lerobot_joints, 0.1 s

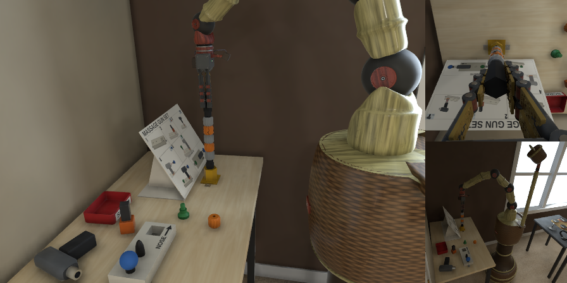R joints 32 19 24 84 0 53 -30, 551 -330 1098, -1 -1 -100, 3 100 -1, 28. Torso joints 310. Base. Camera 340 821 1370, 16 -92 -35, -99 -15 -4
{"j1.pos": 32.3, "j2.pos": 18.6, "j3.pos": 23.8, "j4.pos": 83.9, "j5.pos": -0.4, "j6.pos": 53.5, "j7.pos": -30.4, "grip.pos": 21, "t1.pos": 309.9, "forward.pos": 0.0, "left.pos": 0.0, "turn_left.pos": 0.0}

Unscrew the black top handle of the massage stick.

{"j1.pos": 32.7, "j2.pos": 19.0, "j3.pos": 23.7, "j4.pos": 83.4, "j5.pos": 0.5, "j6.pos": 54.2, "j7.pos": -58.2, "grip.pos": 0, "t1.pos": 309.9, "forward.pos": 0.2, "left.pos": 0.0, "turn_left.pos": 0.0}
